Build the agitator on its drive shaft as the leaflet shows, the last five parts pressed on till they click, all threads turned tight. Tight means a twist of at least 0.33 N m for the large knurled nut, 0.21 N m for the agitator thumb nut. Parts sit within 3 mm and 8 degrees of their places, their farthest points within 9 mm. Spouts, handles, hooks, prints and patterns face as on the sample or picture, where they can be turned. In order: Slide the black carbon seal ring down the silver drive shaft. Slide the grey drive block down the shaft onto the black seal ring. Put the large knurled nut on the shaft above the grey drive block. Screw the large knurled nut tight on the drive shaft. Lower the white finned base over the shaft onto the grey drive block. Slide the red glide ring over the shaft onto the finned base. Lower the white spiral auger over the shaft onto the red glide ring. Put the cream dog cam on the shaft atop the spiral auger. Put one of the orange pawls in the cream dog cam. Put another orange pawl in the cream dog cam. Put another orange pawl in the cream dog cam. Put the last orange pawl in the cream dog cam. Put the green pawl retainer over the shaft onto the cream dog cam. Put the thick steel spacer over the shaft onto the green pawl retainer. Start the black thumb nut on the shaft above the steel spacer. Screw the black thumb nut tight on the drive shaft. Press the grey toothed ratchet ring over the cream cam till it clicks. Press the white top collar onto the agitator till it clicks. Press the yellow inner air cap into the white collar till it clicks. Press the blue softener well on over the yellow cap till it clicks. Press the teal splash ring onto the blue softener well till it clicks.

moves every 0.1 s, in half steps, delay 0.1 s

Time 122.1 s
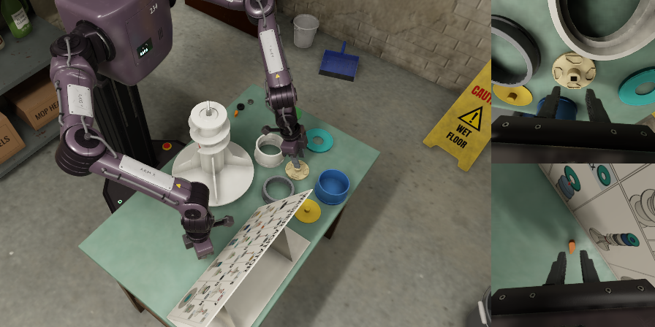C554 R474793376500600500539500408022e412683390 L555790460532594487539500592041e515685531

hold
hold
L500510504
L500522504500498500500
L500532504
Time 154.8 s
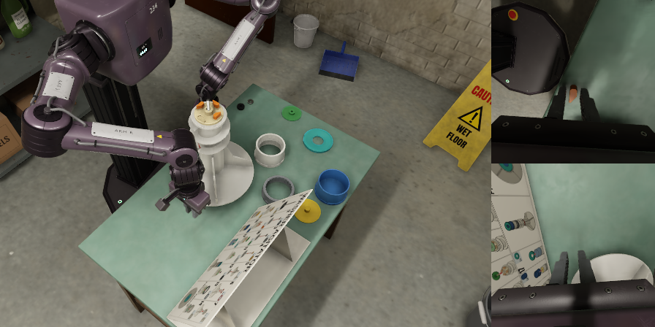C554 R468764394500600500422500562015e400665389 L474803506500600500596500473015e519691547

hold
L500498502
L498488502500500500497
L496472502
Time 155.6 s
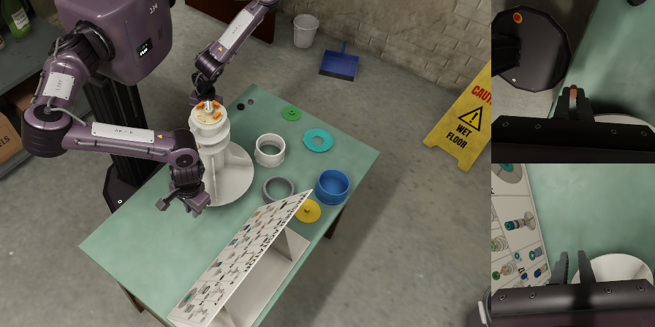C554 R468764394500600500422500562015e400665389 L469787506500600499595500469010e520682547

L466394477502484500500
L469394467500474500500e487432467
L476396457500464500500e476410461
L483398450500458500500e467400467
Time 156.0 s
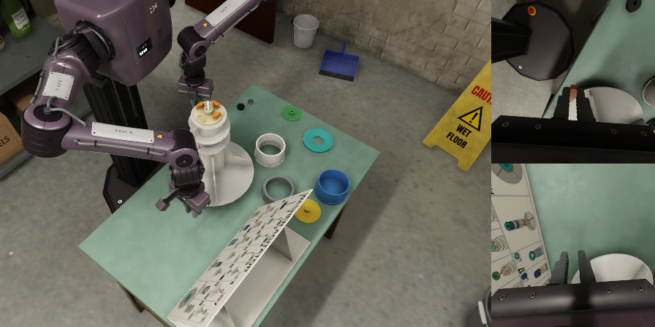C554 R468764394500600500422500562015e400665389 L463764499500600500599500487010e517666539

L487400447500454500500e468410481
L491400443500454500500e465416489
L496400441500456502500e462424494
L498402440500458502500e458426496
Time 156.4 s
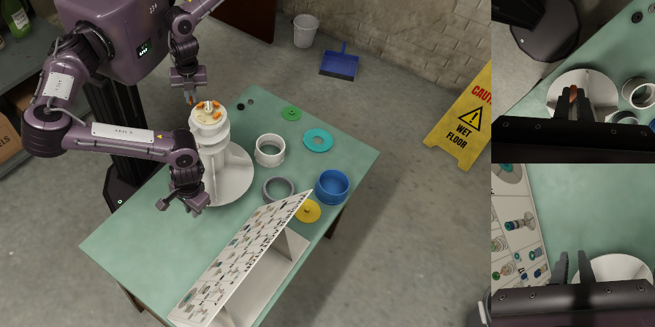C554 R468764394500600500422500562015e400665389 L461741486500600500598500521010e509646536

L500404438500458500500e454432494
L502406436500460500500e449436489
L505410432500460500500e445444485
L507416428500460500500e440450478
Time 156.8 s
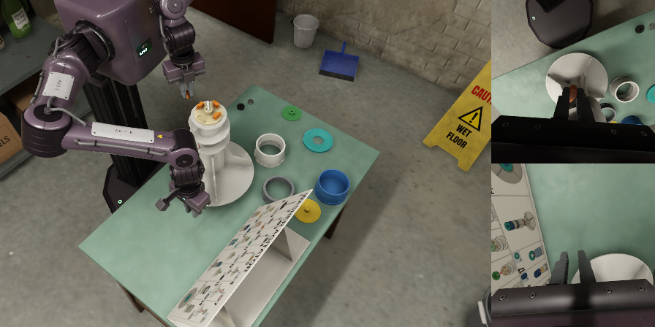C554 R468764394500600500422500562015e400665389 L461720471500600500586500551010e497632534

L513430427500462500500e440460472
L521444428500464500500e449476463
L532466435500470500500e466494461
L541484448498476500500
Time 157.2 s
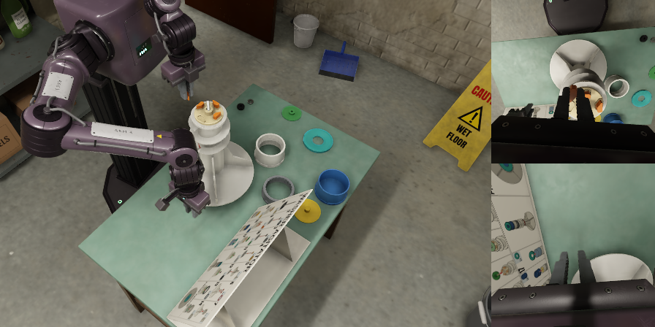C554 R468764394500600500422500562015e400665389 L466708454500600501569500572010e486626527

L544498462498484500500
L539508474500490500500
L521520490
L504530500
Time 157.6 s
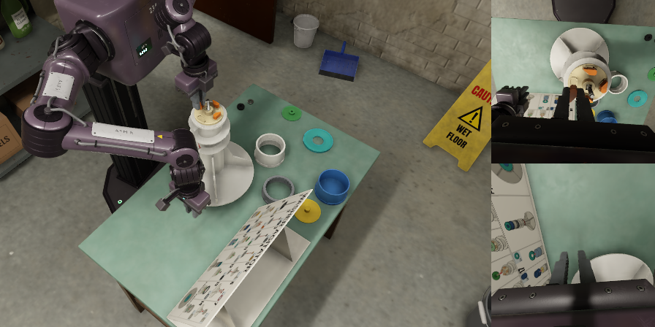C554 R468765394500600500422500562015e401665389 L474710447499600501562500578010e485628523

L498530504498500498500
L500522502
L500510502
L500502504
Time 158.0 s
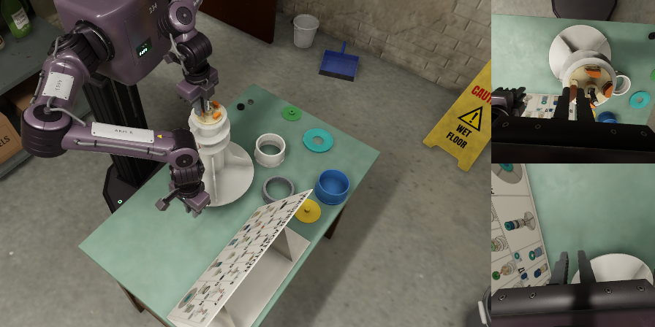C554 R468764394500600500422500562015e400665389 L474715447500600500562500578010e487630522

hold
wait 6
L500504504
L502510504500498500500
L502514504
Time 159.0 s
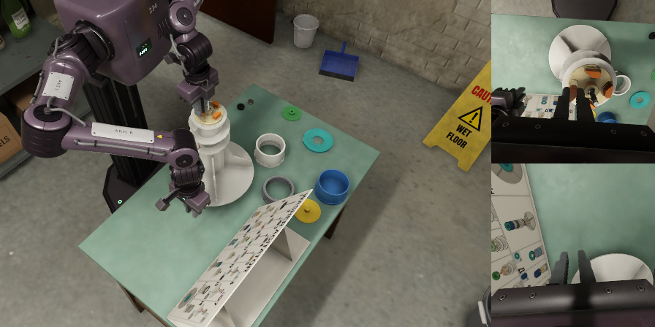C554 R468764394500600500422500562015e400665389 L474716447500600500562500578010e487631522

L500514504
L498514504
L498512502
L498510502
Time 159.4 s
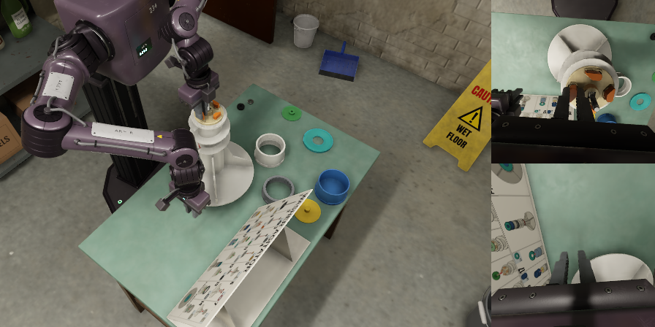C554 R468764394500600500422500562015e400665389 L474719448500600500561500579010e489633521

L500506504
L500502504
hold
hold
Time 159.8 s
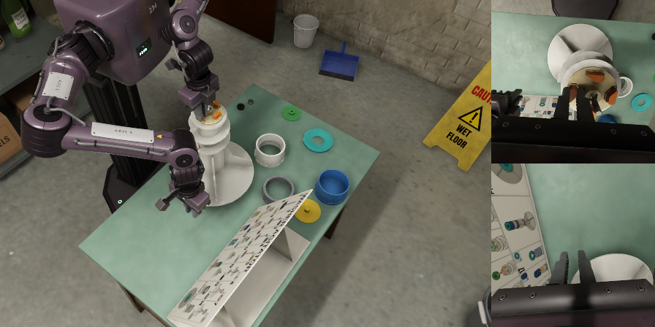C554 R468764394500600500422500562015e400665389 L474720447500600500562500579010e489633521

L500502504500500500505
hold
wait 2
L500492504
L500480504
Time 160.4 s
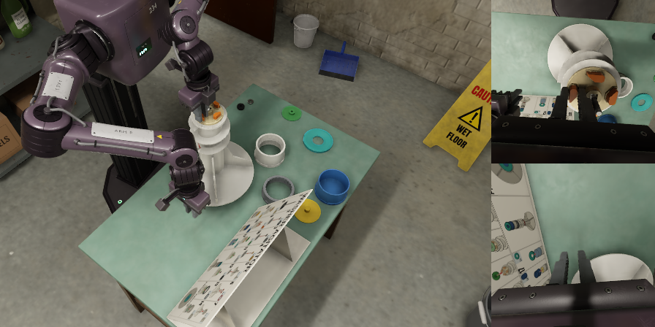C554 R468765394500600500422500562015e400665389 L474720447500600500562500579015e489633521

L500458504
L500434504
L509434513500494500523e472466517
L526452523500486500500e481468528
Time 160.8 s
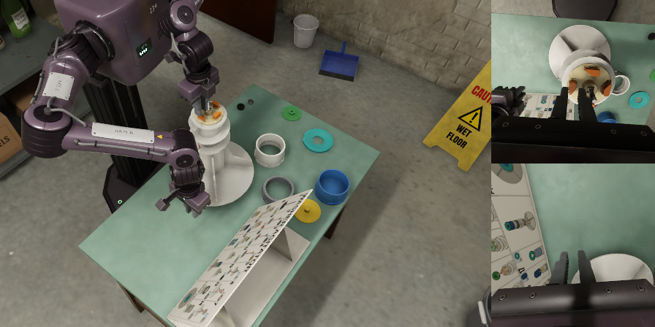C554 R468764394500600500422500562015e400665389 L475710448500600500561500579015e485627524

L551476537500474500500e509484535
L575496553500460500500e536502544
L590516565500452500500e545510553
L596528572500448500500e539506556
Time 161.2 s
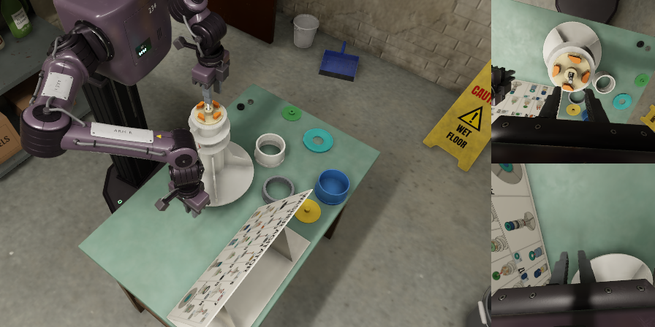C554 R468765394500600500422500562015e401665389 L488706456500600500540500592038e491626535

L591534573500446500500e539512554
L587542573500446500500e545524551
L584552570500446500500
L582556568500446500500
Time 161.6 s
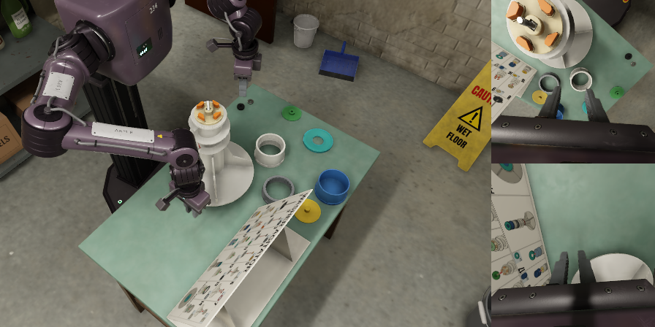C554 R468764394500600500422500562015e400665389 L509715472500600500500500600038e501630548

L580564570500446498500
L576568570500446498500
L570572569500448500500
L566576567500448500500
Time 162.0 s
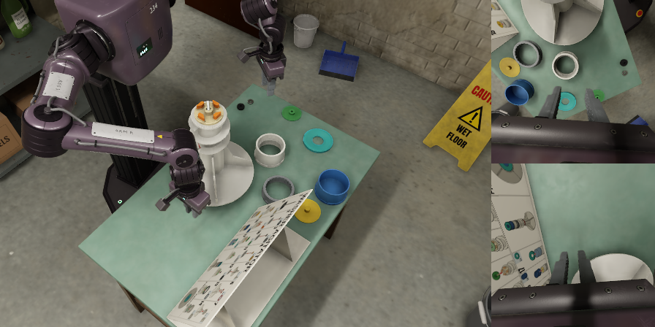C554 R468764394500600500422500562015e400665389 L527730487500600500459500591038e510641559

L562580566500446498500
L558584566500446498500
L554586566500446500500
L550588565500448500500e523572532
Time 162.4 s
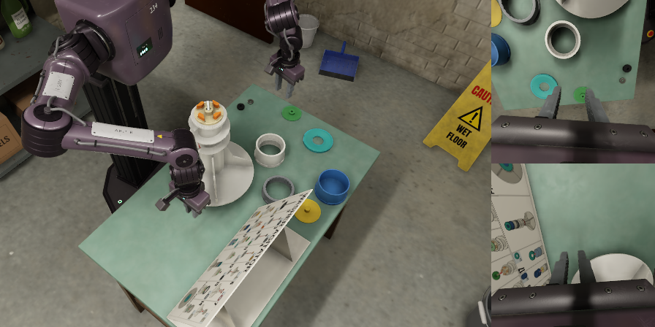C554 R468764394500600500422500562015e400665389 L541749501500600500425500566038e516653567

L544592565500448500500e521580534
L538596566500446500500
L532596565500446498500
L524598567500448498500
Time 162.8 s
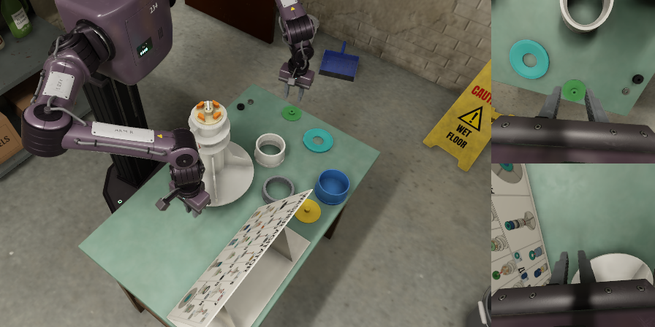C554 R468764394500600500422500562015e400665389 L550770515499600500405499531038e519669575

L516592562500452498500
L507580553500456500500
L500560540500466500500
L497538526498480498500
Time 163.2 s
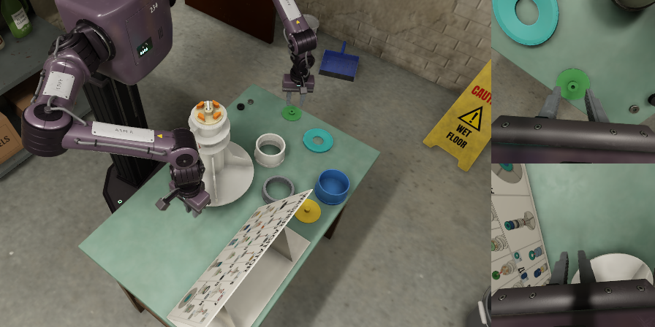C554 R468764394500600500422500562015e400665389 L554790528499600500400499495038e519679579

L497518514498490498500
L495504506500496500500
hold
hold
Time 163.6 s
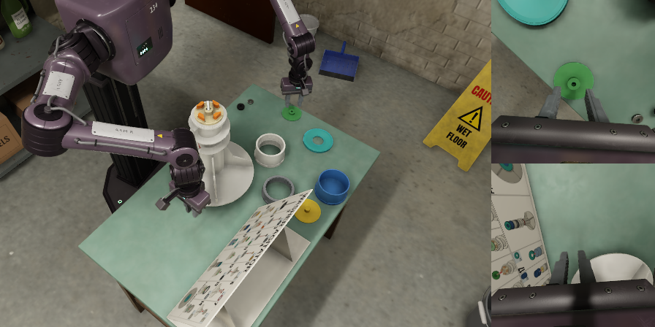C554 R468764394500600500422500562015e400665389 L553793531500600500401500488038e519681581

hold
hold
L498498500
L498498498
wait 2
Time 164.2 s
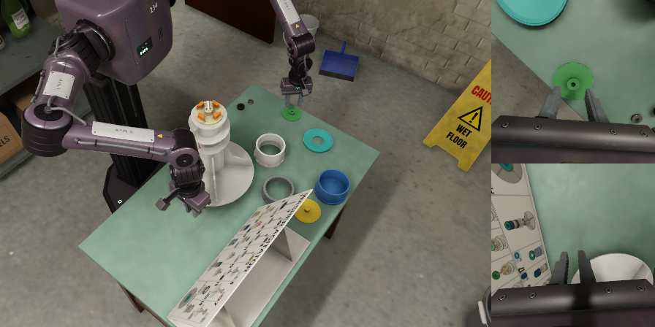C554 R468764394500600500422500562015e400665389 L554793530500600500401500488038e519681580

hold
L498510502
L496524500
L498534500
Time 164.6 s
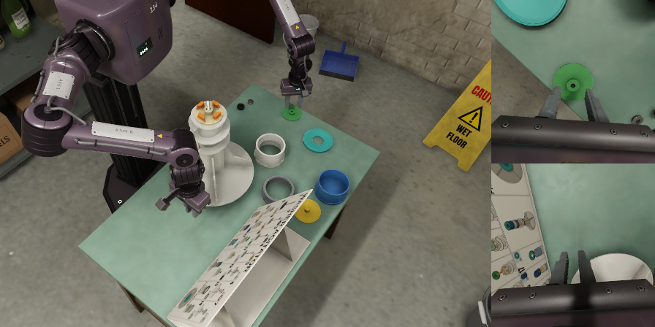C554 R468764394500600500422500562015e400665389 L553796530500600500401500488038e519682580

L500538500
L498532502
L498520502500500498477
L498508502
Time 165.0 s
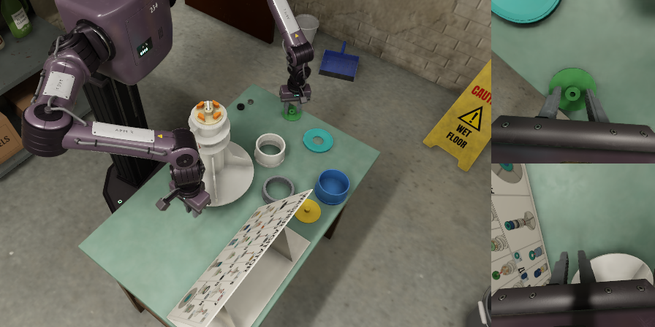C554 R468764394500600500422500562015e400665389 L553803530500600500401500488038e519686577

hold
hold
hold
hold
